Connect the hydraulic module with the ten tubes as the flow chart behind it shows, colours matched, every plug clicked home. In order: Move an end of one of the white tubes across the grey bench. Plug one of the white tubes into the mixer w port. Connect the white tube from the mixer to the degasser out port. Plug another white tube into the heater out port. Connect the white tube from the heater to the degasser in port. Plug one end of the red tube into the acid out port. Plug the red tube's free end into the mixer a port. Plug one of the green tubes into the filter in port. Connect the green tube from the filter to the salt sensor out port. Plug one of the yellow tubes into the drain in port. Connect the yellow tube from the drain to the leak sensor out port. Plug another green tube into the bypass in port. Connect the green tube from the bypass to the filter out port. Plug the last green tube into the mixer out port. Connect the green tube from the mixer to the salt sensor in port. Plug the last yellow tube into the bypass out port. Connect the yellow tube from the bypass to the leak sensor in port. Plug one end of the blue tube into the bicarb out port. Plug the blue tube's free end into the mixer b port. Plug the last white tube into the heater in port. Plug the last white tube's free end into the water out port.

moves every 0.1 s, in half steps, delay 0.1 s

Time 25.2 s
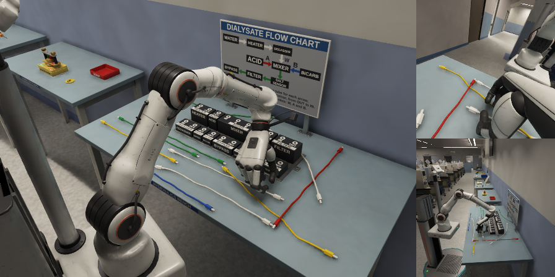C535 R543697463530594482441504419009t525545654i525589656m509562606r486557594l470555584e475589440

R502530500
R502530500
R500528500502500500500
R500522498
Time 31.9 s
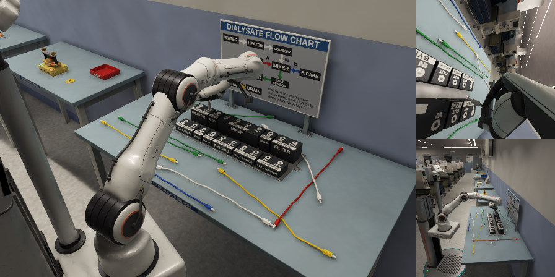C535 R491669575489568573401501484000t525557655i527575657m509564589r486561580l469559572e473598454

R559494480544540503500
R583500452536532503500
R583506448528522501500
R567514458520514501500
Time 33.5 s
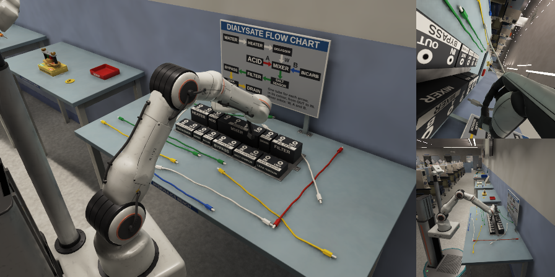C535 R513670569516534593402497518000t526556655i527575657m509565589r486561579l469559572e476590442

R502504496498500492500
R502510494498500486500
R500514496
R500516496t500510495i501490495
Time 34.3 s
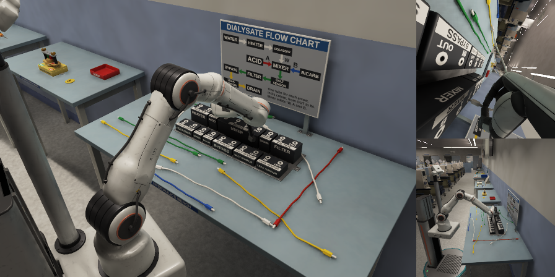C535 R514675569518533593402503518000t525556655i527575657m509565589r486561579l469559572e476591443

R500500496t501511494i502490494
Rt501513493i502488493
Rt501516492i502485491
R498506498t501517491i502484490
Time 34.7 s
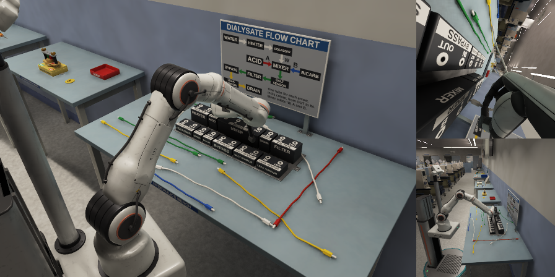C535 R514675569518533593402503518000t526556655i528575657m509565589r486561579l469559572e476591443

R498512498t502519490i503482489
R498516496
R500518496
R500518498t502518490
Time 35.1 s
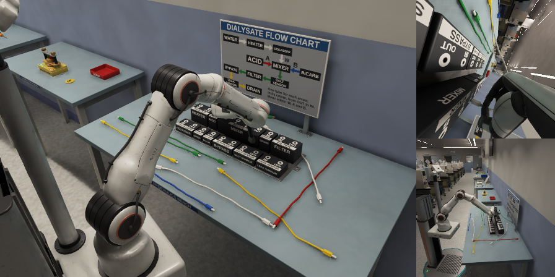C535 R514677569518533593402503518000t525557655i526574657m509565589r486561579l469559572e476591443

R498520498
R496520496
hold
Rt502517491i504484491r500500501
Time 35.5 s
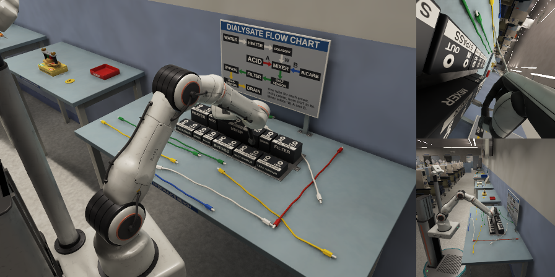C535 R514678569518533593402503518000t525557655i526574657m509565589r486561579l469559572e477592444

Rt502515492i503486492m500499501l501500501
Rt501513493i502488493m500499502r500499502
Rt501510495i502490495m500499503r500499502l501499502
Rt500507497i501493497m500499504r500499503l501499503
R496520498t500504498i501496498m500499505r500499504l501498504
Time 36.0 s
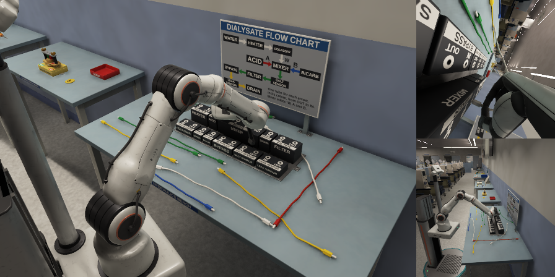C535 R514678569518533593402503518000t525556655i526575657m509563591r486560581l469559573e477592444

R496524498m500499505r500498505l501498504
R498524498m500500505l501499504
R498524498r500499503
Rm500500503
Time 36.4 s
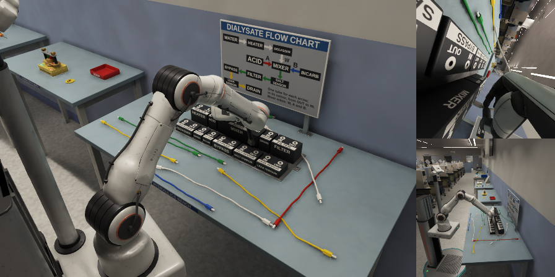C535 R513679569518533593402503518000t520555655i527576657m509562597r486558586l470556578e477592444

Rr500500502l500500501
hold
hold
R498518494
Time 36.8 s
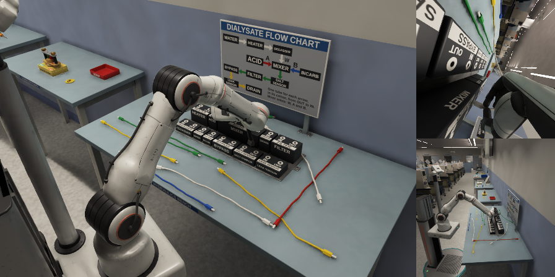C535 R513679569518533593402503518000t519556654i527575657m509562599r486558589l469557580e477593444

hold
R498520494
R500518496
R500520496
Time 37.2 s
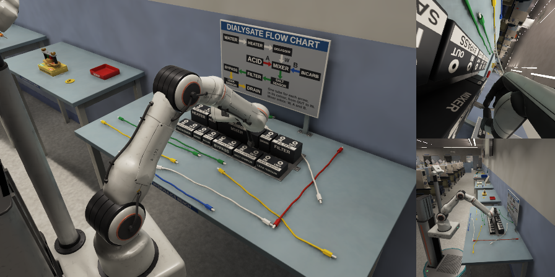C535 R513680568518533593402503518000t519556654i527575657m509562599r486558589l469557580e477593444

R498522498
R498524498
hold
hold
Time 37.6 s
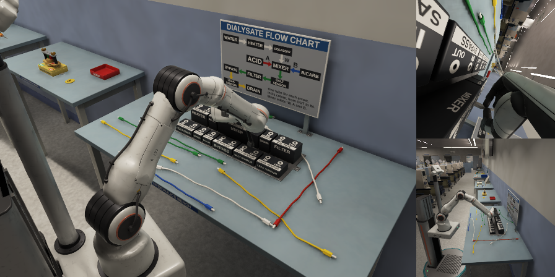C535 R513680568518533593402503519000t519555654i527575657m509562599r486558589l469557580e477593444

R500506498
R498490498
R498490498
R500494498
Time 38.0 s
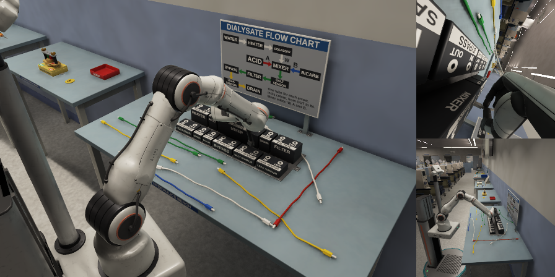C535 R513680568518534592402503518000t519555655i527575657m509562599r486558589l469557580e477592444

Ri501495498
Rm500500499r499500499l501500499
hold
Rt505503498i500499498m499500500l501500500
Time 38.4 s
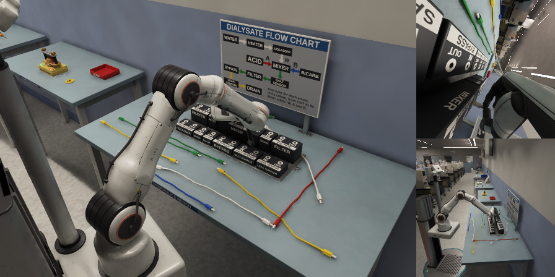C535 R513679568518533592402503518000t519555655i527575657m509562599r486558589l470557580e477592444

Rt505497499i499506499m499500504r500500503l500500502
Rt505491500i498512500m500499505
Rt503490500i498512500m500499505r500500503l500500502
Rt500493500m500500503r500500503l500500502
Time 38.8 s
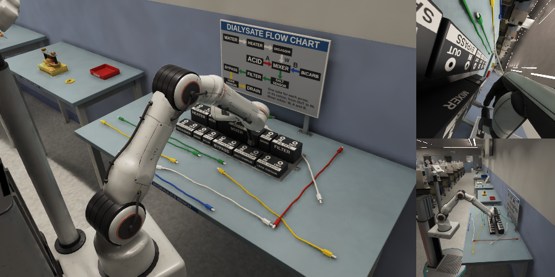C535 R513679568518533593402503518000t524552654i526581656m509562602r486558590l469557581e477592444

Rl500500502
Rr500499502
Rl501499501
Rl501499501
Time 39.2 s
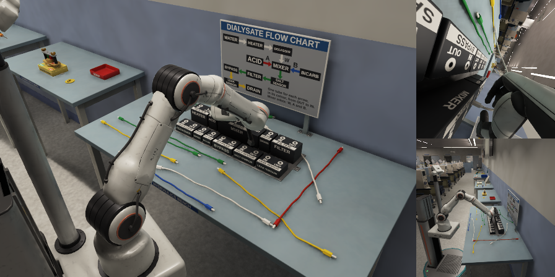C535 R513679568518533593402503518009t524545654i525588656m509561605r486558593l469557583e477592444

Rl501499501
hold
hold
R496494484
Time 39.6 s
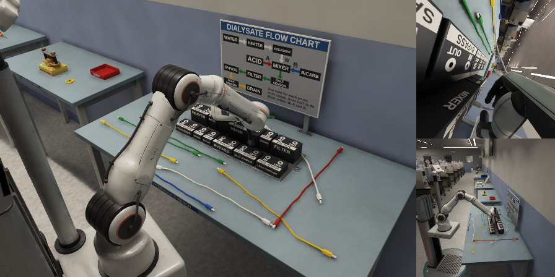C535 R513679568518533593402503518009t524545654i525588656m509561605r486557594l470555584e477592444

R493490468
R491480452
R489476448502498496500
R491478468510488486500
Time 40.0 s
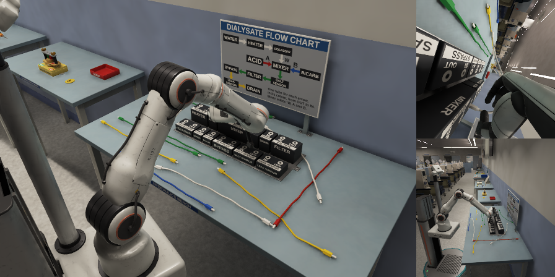C535 R512676561518533593402503518009t524545654i525588656m509561605r486557594l470555584e475588440

R492484494519478474500
R488488488525472465500
R477486467529468459500
R467484459531466457500
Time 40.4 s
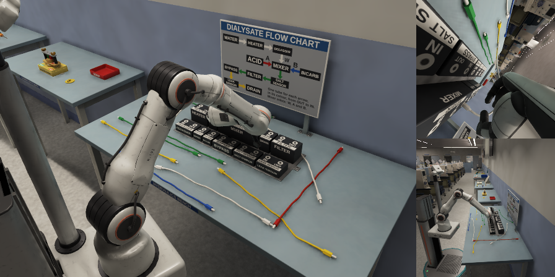C535 R508672557508516598403522504009t524545654i525588656m509561605r486557594l470555584e475587438

R461486465531464457500
R457492475533466457500
R454494483533466457500
R450498489531466457500
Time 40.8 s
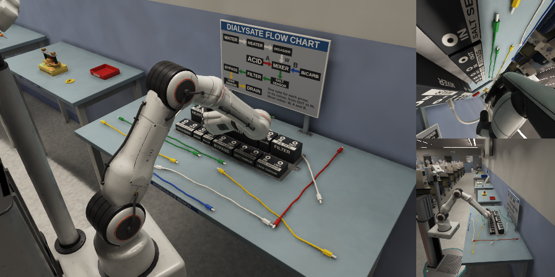C535 R498669550484493598416554490009t524545654i525588656m509562605r486557594l470555584e475586436

R450498493531466457500
R450500495533464457500
R450500495533464459500
R452500493533466459500
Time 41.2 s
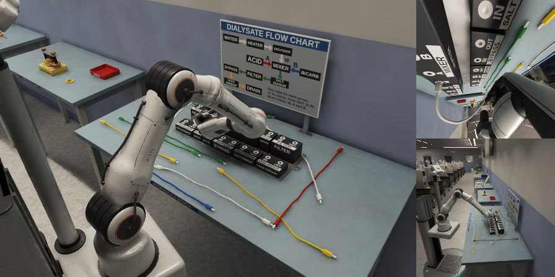C535 R486669549455480587442580488009t524545654i525588656m509562605r486557594l470555584e474587438

R452498491533466459500
R454498491533466461500
R458500491533466463500
R458500489535466463500
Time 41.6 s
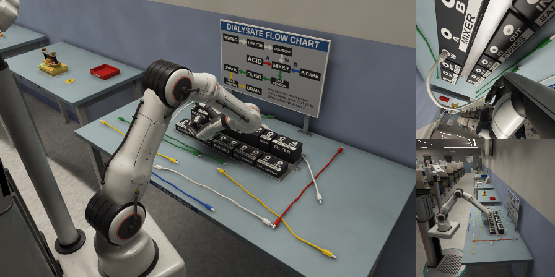C535 R475669546428478566471596499009t524545654i525588656m509562605r486557594l470555584e472587440

R458500487535464461500
R460500485535464461500
R460500487535464463500
R460500487535464463500
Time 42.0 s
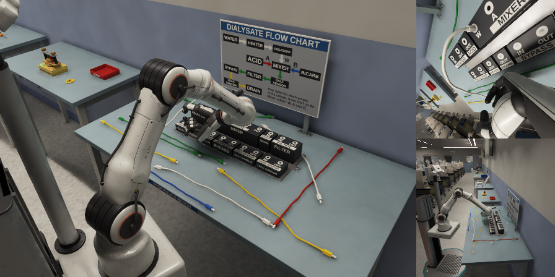C535 R465670542408488538497598522009t524545654i525588656m509562605r486557594l470555584e470586441

R462500489533464463500
R462500491535462463500
R462502493535462465500
R464504493533464465500
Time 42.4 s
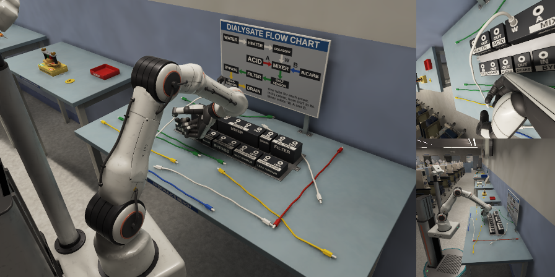C535 R456672539401509510513587548009t524545654i525588656m509562605r486557594l470555584e465585441

R464502493533462465500
R464502495535462465500
R464502497535462465500
R464502497535462465500
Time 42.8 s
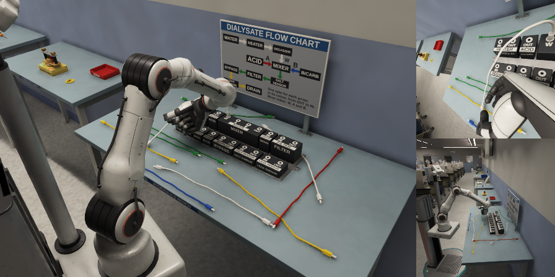C535 R449675537407536487516567573009t524545654i525588656m509562605r486557594l470555584e460582441

R466504499533462465500
R466506499533462465500
R466506499533462467500
R466506499535462467500
